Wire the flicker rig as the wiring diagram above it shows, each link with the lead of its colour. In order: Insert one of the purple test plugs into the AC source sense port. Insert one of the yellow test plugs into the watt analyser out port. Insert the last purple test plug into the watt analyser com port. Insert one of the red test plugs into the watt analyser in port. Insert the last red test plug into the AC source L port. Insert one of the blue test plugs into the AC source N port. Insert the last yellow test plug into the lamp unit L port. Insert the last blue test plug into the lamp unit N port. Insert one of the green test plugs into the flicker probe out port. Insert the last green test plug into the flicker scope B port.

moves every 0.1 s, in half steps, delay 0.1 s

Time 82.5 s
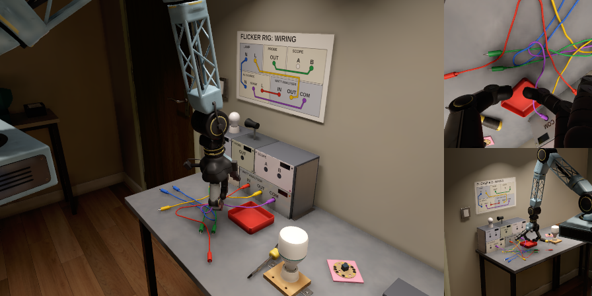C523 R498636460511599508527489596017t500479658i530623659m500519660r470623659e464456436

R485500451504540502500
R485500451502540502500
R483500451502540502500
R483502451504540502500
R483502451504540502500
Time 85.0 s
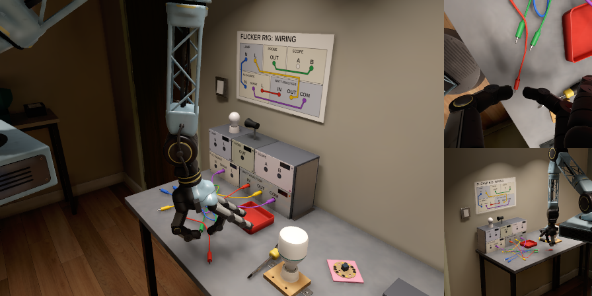C523 R486640424517598504596483523017t500479658i530623659m500519660r470623659e476457414

R516554503500502500500e538556497
R512552501
R506542502
R500530500
R500520500t500502500i500502498m500498500r500502498
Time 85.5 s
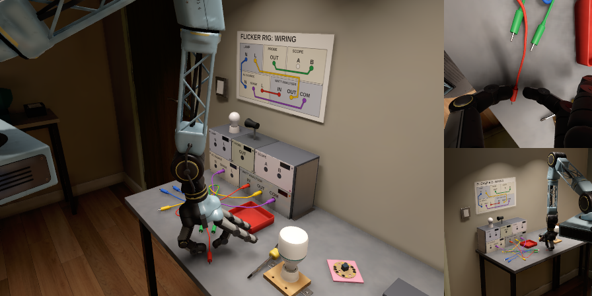C523 R490652425517599504596483522017t500479658i530623659m500519660r470623659e484469414

R500510500t500505500m500495500
R500506500
R500504500t500504500m500495500
R500506500t500503500m500495500
Rt500503500m500495500
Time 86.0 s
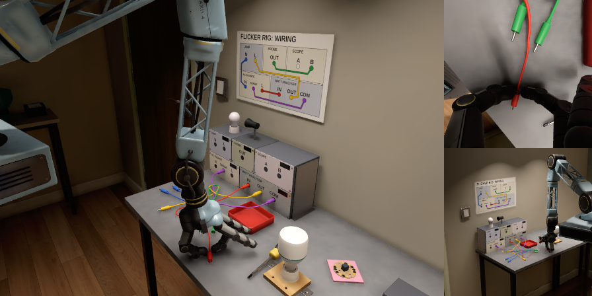C523 R489655425517598504596483522008t500483657i530622660m500514660r470622660e485472414

Rt500503501m500495500
Rt500501499m500495497
Rt500508495i500499500m500485490r500499500
R502498500t500516491i500496503m500474482r500496503
R500490500t500517490i500493505m500475482r500493505
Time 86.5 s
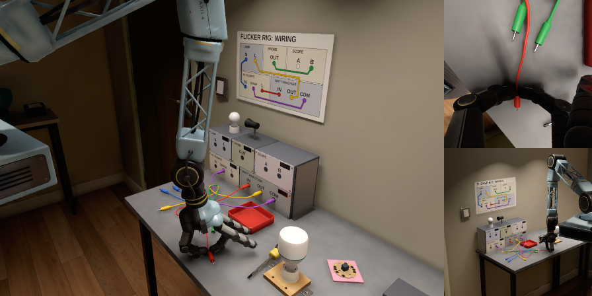C523 R490655425517599504596483522000t500485656i530621661m500508658r470621661e485472414

R500476500t500515491i500494505m500476483r500494504
R498466500t500513493i500495504m500479486r500495504
R500460500t500510495i500495503m500484490r500496502
R500460500t500508497i500496502m500487493r500499500
R500470500t500508496
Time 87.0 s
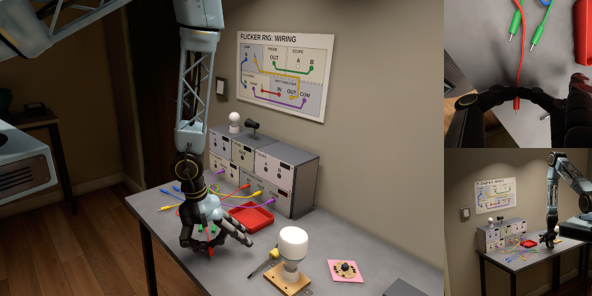C523 R490649425517598504596482522000t500487657i530608671m500508659r470607671e482466414

R500480500i500504498m500486492r500496502
Rr500494503
R502496500
Rr500495502
Rt500509495r500496502
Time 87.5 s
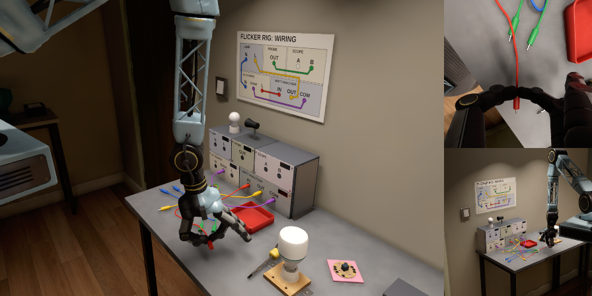C523 R490645425517598504596482522000t500487658i530604673m500508660r470600674e479462414

Ri500503498r500496502
hold
hold
hold
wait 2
R500494504500496500500
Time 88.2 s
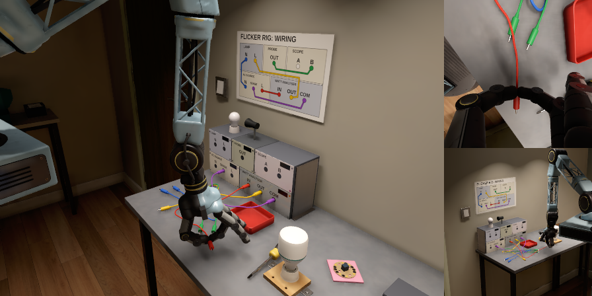C523 R490645425517598504596482522000t500487658i530605672m500508660r470596676e479461414

R501486508500492500500
R501472518500486500500
R500460526498480500500
R503444538498470502500
R503432546498464502500
